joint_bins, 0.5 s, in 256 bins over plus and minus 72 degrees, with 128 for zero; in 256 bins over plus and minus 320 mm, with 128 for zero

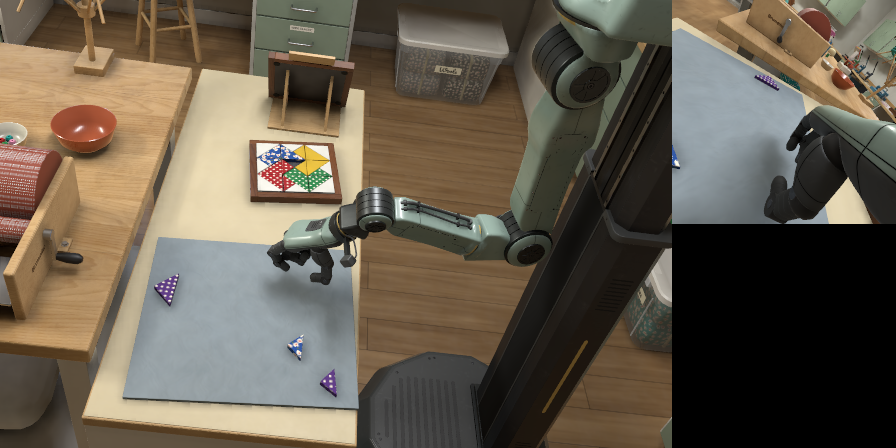R joints -12 -11 122 -18 -78 28, 489 37 56, 0 -1 -100, 95 -31 0, 28, tips 22 23 129, 22 89 131, 8 52 89, -14 48 80. Torso joints 671. Base. Camera 514 1056 1169, -6 -73 -68, -99 -4 13

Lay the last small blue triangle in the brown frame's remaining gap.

90 142 114 99 99 185 62 128 128 128 128 128 128 128 128 128 128 128 128 128 128 128 128
